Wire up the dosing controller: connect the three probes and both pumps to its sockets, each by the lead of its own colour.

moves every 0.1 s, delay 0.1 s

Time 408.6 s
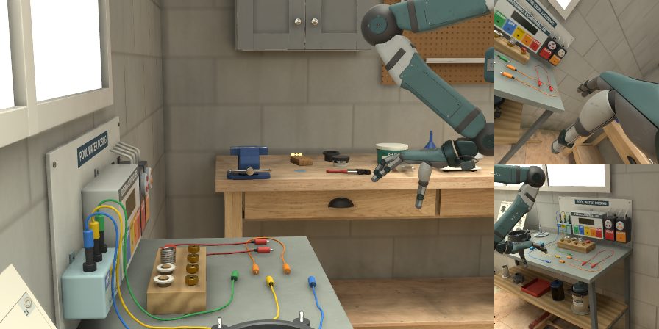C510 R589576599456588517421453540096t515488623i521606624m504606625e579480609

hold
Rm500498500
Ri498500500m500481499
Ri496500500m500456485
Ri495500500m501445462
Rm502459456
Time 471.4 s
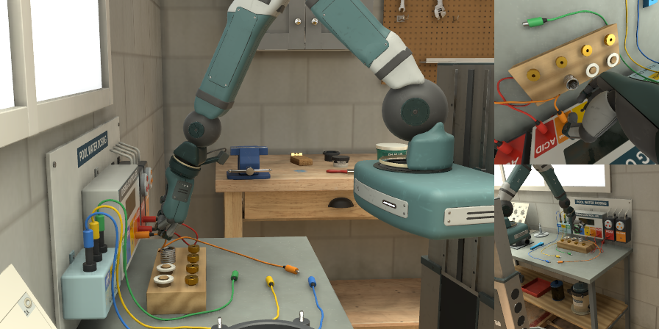C510 R454584560446556563500575434013t518527606i517568608m506543572e523456534

R515499451494501500500m500500501
R513499450494501500500m500500501
R513500450494501500500
R512501449494500499500
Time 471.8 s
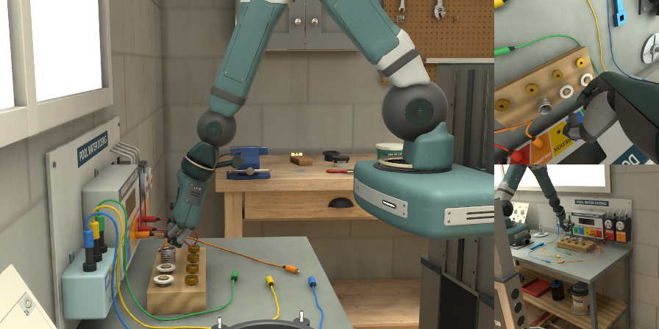C510 R461583541447561559499569428013t517527607i517567608m506543574e527452526

R512500448494500499500
R512500448494499499500
R513500448494498499500
R513500448495497499500
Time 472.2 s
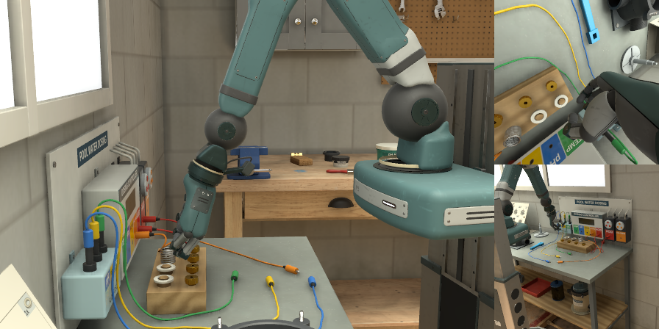C510 R466583520447566554499563422013t517527607i517567608m506543574e530450517

R513500449495497499500
R512500454496496499500
R510500460497496499500
R508500469498496499500
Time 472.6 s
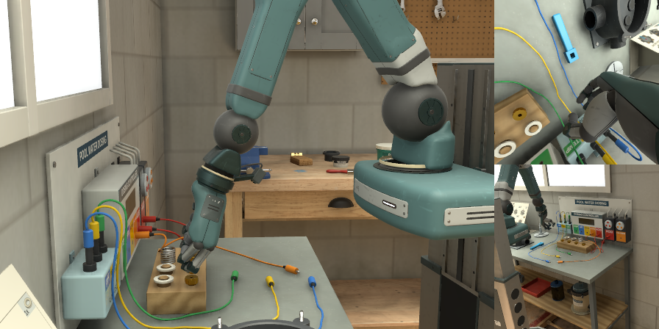C510 R472584500446570547504557418013t517527607i517567608m506543574e533449509

R506501478499496499500
R503500487500497500500
hold
hold
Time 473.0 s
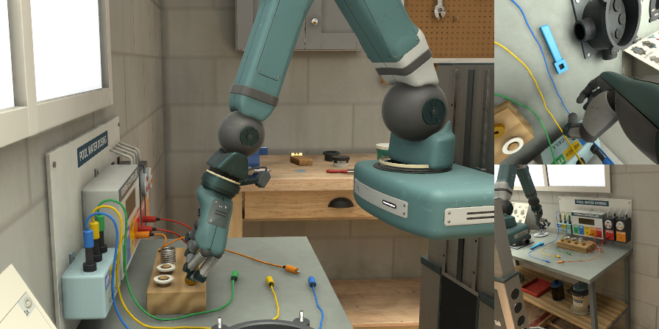C510 R474584491444571543509556418013t517527607i517567608m506543574e534449505

hold
hold
B500500496
B500500488
B500500478
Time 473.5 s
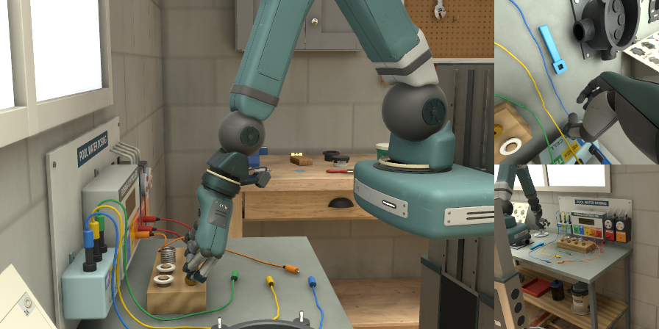C510 R474584491444571543509556418013t517527607i517567608m506543574e534449505

R500500501 B500500470
B500500462
B500500454
B500500447
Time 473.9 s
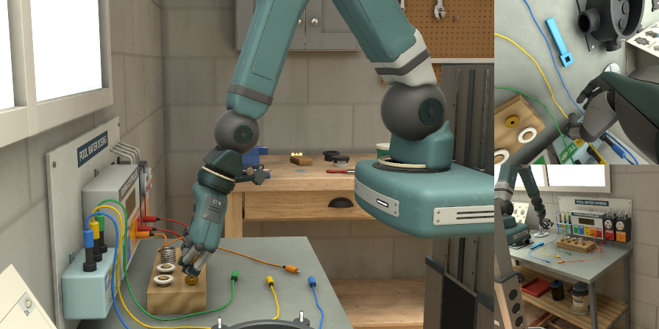C510 R472584500448571547502556417013t517527607i517567608m506543574e532449510

B500500440
R500500501 B500500434
B500500429
B500500425
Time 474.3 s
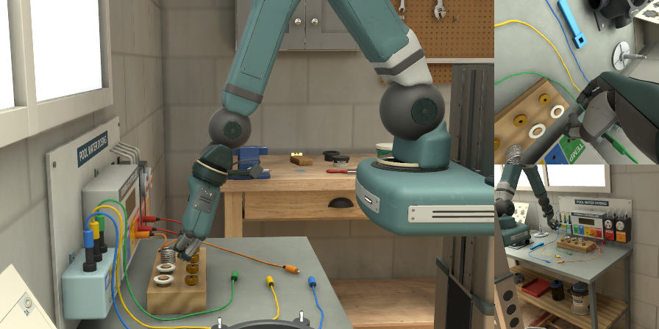C510 R469584521457571555488556418013t517527607i517567608m506543574e531449520

B500500420
B500500417
B500500416
B500500414
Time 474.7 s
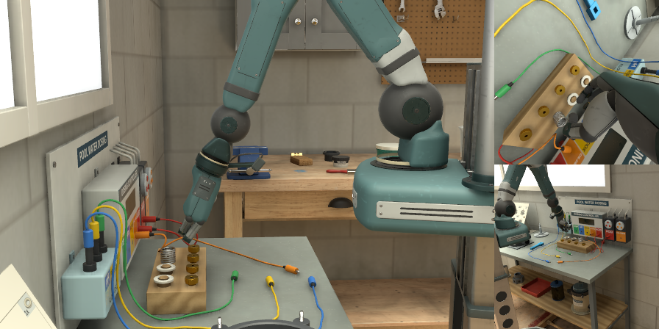C510 R471584548470571564470556423013t517527607i517567608m506543574e531449533

B500500414
B500500414
B500500416
B500500419
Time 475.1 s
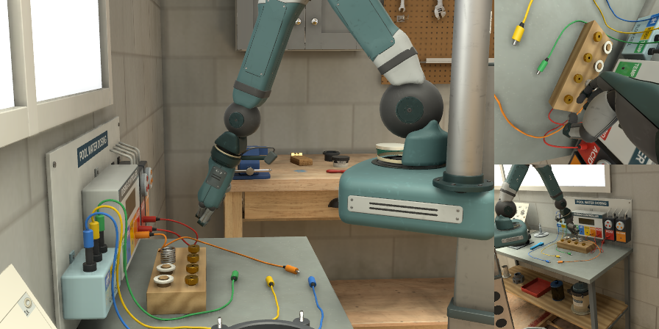C510 R481584577487571569451556433013t517527607i517567608m506543574e535449548

B500500422
B500500426
B500500431
B500500437
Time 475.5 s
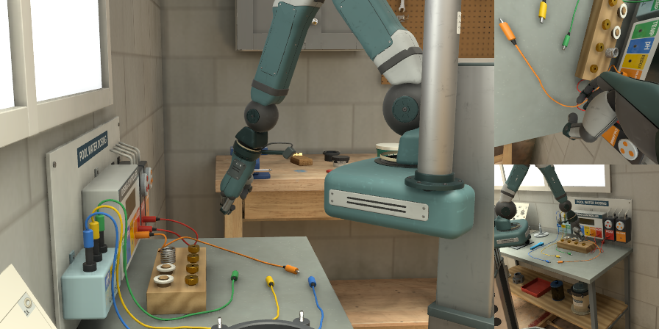C510 R496584600503571570437556446013t517527607i517567608m506543574e542449559

B501500444
R500500500 B501500452
B500500458
B499500467
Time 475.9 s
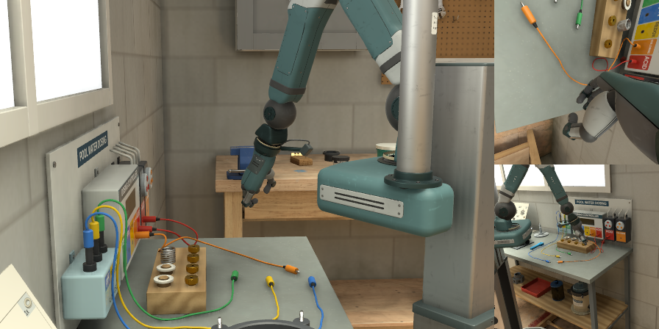C510 R510584615515571569429556457013t517527607i517567608m506543574e548449567

B500500475
R500500499 B500500484
B500500492
B495500493
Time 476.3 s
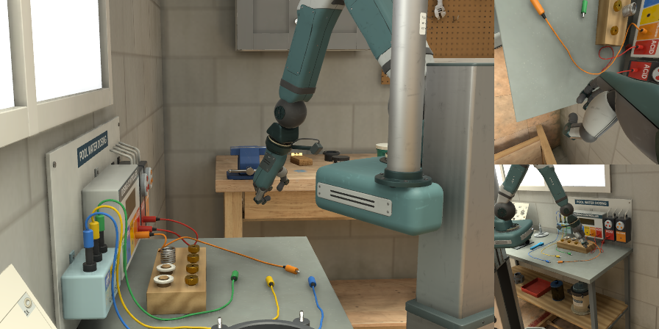C510 R517584621520571567426556463013t517527607i517567608m506543574e552449570

B484500485
B470501472
B457502460
B447502451
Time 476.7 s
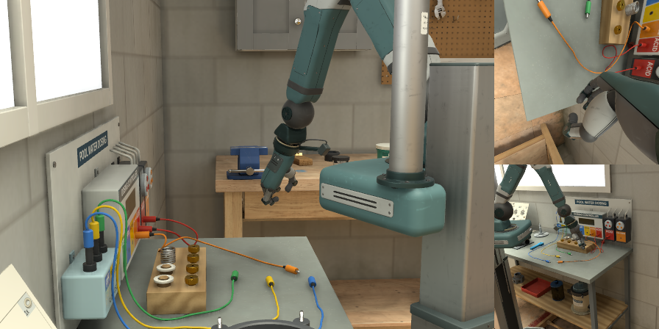C510 R524584619523571566424556466013t517527607i517567608m506543574e557449567

B440503446
R500499500 B436504441
B436504439
B438503443
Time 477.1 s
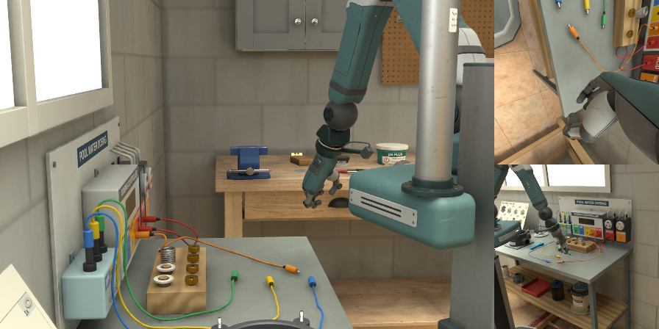C510 R552584607533571562420556479013t517527607i517567608m506543574e575449550

B444503449
B452502456
R500501501 B464502466
B477501478
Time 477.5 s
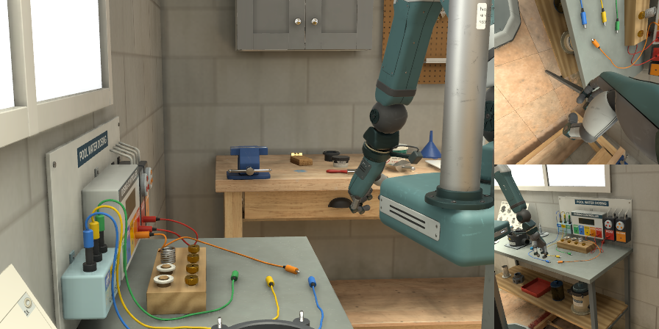C510 R574583592542571557418556490013t517527607i517567608m506543574e591449531

R499501501 B490501491
hold
hold
hold
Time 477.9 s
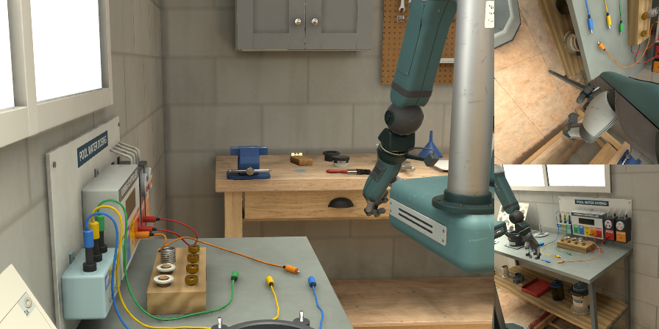C510 R582584586544571554417556494013t517527607i517567608m506543574e594449526

hold
hold
hold
R489503494501498501500 B500500500
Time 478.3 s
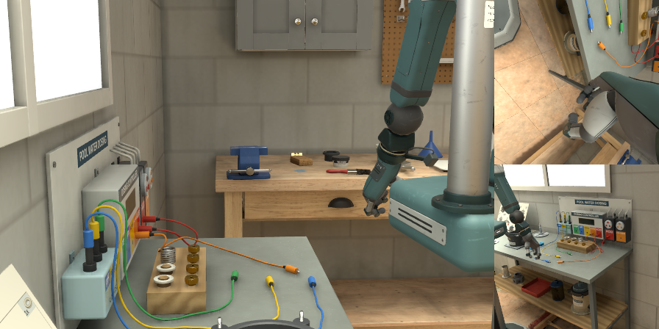C510 R582584586544571554417556494013t517527607i517567608m506543574e594449526

R477506488501496502500
R466509482502495504500
R459510479504496507500
R455511476504497509500
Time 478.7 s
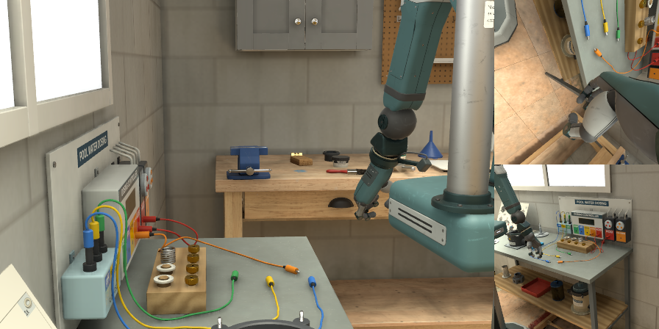C510 R574586582540571557416554492013t517527607i517567608m506543574e590450526

R454511475504498511500
R453512475503499512500
R453512476503500513500
R453513476502500514500
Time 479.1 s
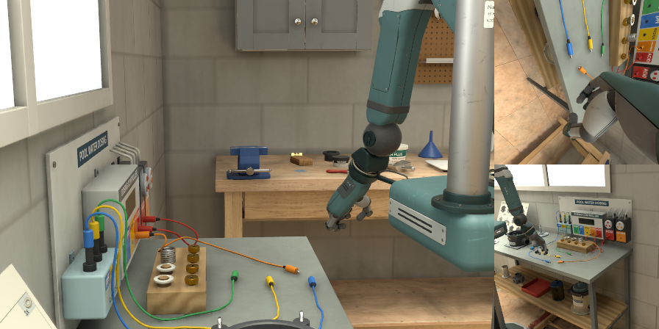C510 R555591573528573562409542492013t517527607i517567608m506543574e580453525

R453514475501500515500
R454515475500500515500
R454516476499500515500
R455518476499499514500
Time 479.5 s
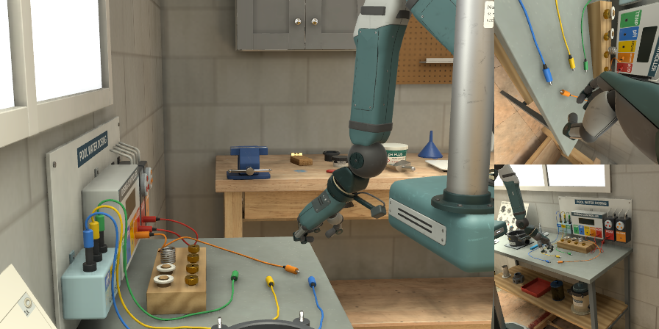C510 R539596565515576564404525493013t517527607i517567608m506543574e567460525

R457519477498498513500
R461518479498498511500
R467517482498498509500
R475514486499497505500
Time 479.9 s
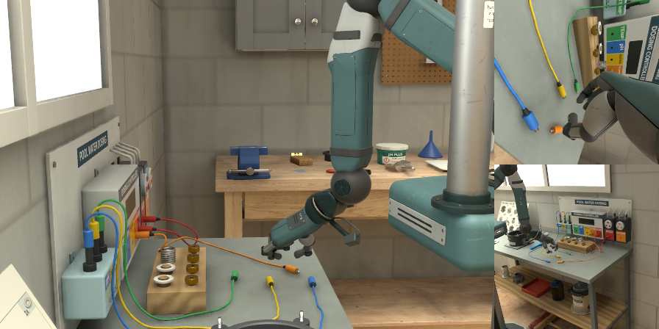C510 R519604555499579562401505491013t517527607i517567608m506543574e554471524

R483510490499497502500
R491505494
hold
R499500499500500501500
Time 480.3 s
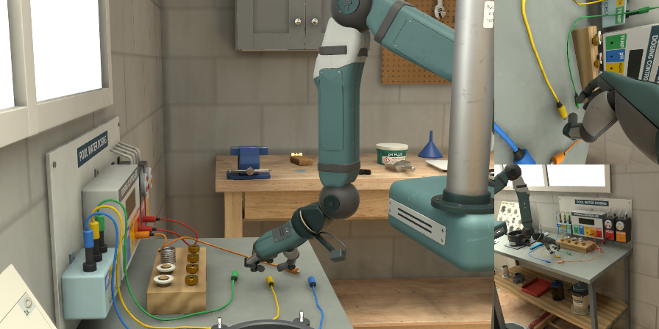C510 R511608551493579560401501488013t517527607i517567608m506543574e549476522

hold
hold
R501509502502499500500
R501517505503499500500
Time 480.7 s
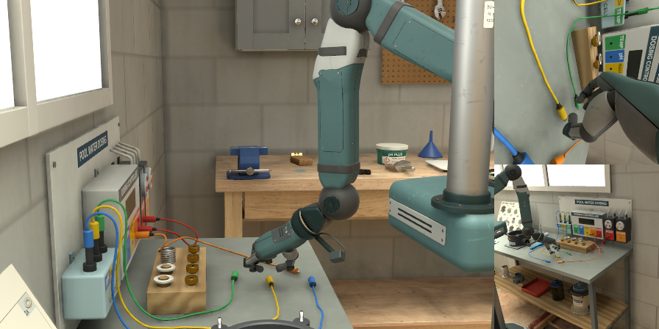C510 R511608551492579560401500488013t517527607i517567608m506543574e548476522

R500520506503499500500
R499516506
R500511504
R500507503500501500500
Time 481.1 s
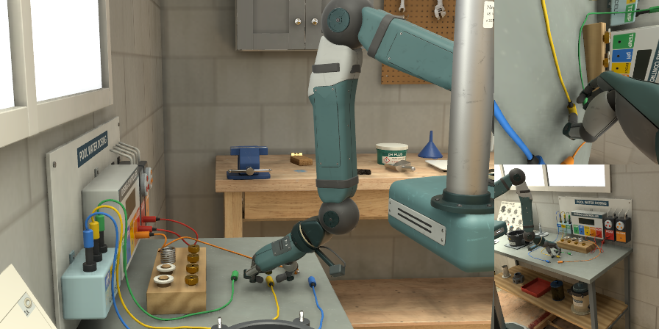C510 R511615553492577563401500487013t517527607i517567608m506543574e545484525

R500504502
hold
Rt501504500i501495500
hold
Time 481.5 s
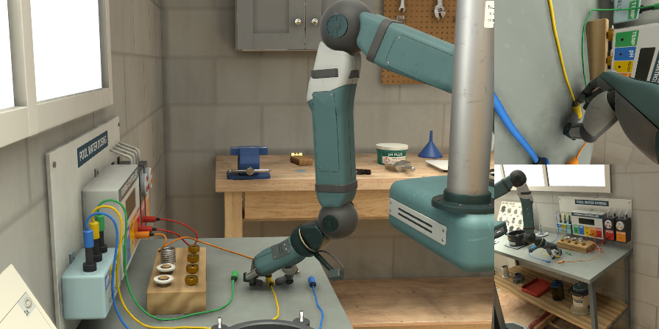C510 R511617554492577563401500487013t517527606i517567607m506543574e545486526

Rt501504500
Ri500495500
hold
Rt500502500i500496500
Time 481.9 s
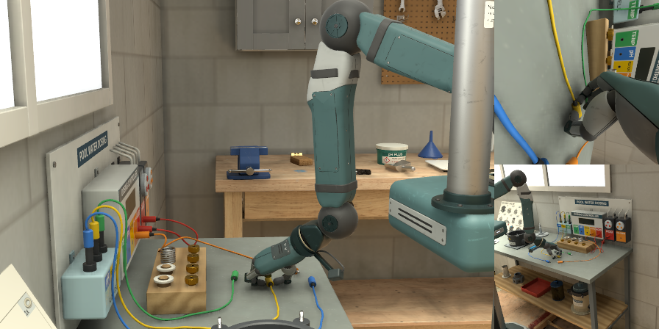C510 R511617554492577563401500487006t517532606i518562607m506543574e545486526

Rt500502500i500496500
Rt501503500i501496500
Rt501502499i501497499m500500499
Rt501507496i501493496m500500497
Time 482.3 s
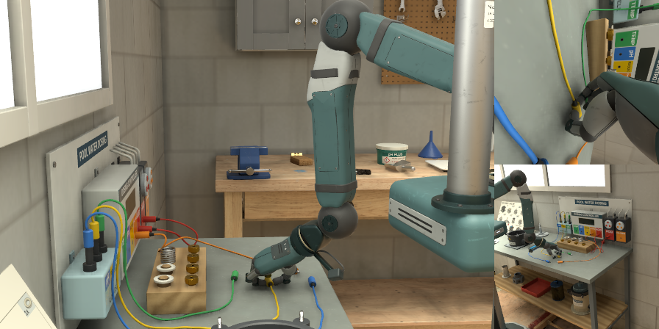C510 R510617554492577563401500487004t517533606i518560607m506543574e545486526

Rt502511494i502489494
Rm500500497
Rt502512494i503488494m500500497
Ri502488494m500500497
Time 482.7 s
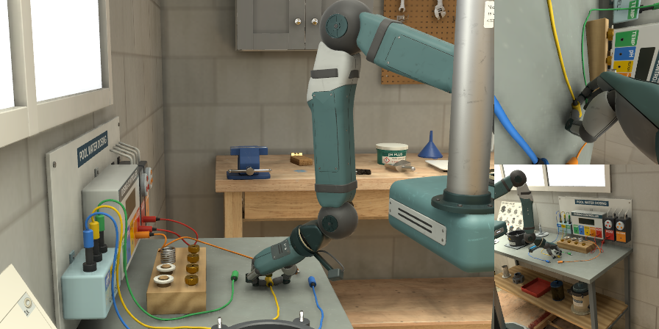C510 R511617554492577563401500488003t518534606i519559607m506543570e545486526

Rm500500497
hold
Rm500500497
R501501501
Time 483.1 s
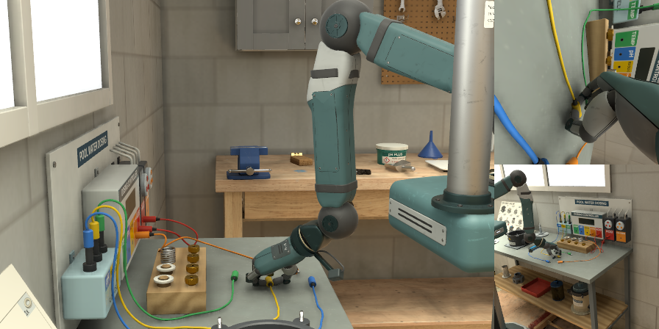C510 R511617554492577563401500487003t518534606i518559607m506543567e545486526

R500496500m500500497
R500490500
R499479500501498499500t501510495i502489495m500501498
R498469500503495496500t500506497i501493497
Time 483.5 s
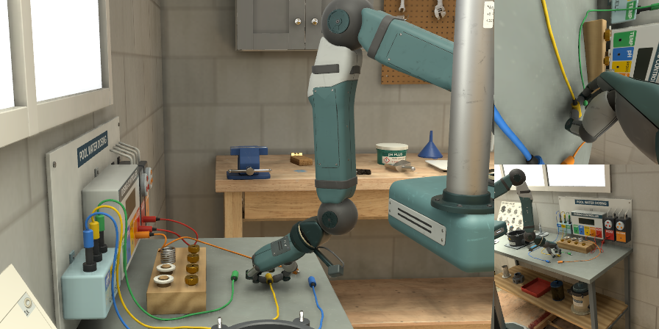C510 R511614554492577563401501487003t518534606i518559607m506544564e545484526

R494459500507490492500t500505498i501494497m500501499
R491454500511485488500
R486456500513481485500
R481462501513480485500
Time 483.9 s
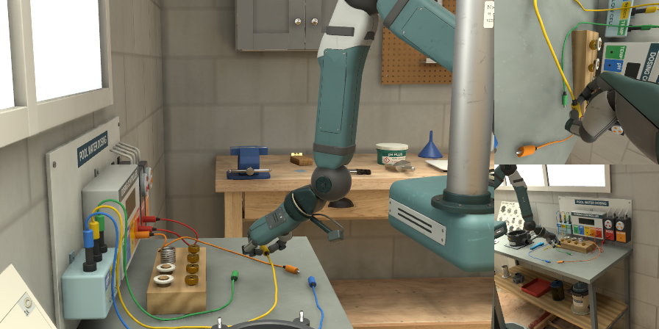C510 R508597554491570571405516472004t518533606i518559608m506545563e553469519

R475470502513479485500
R472478502512479486500t500507497i501493496
R469485503512479486500t501508496i502491495
R467490502512478487500t501510495i502490494
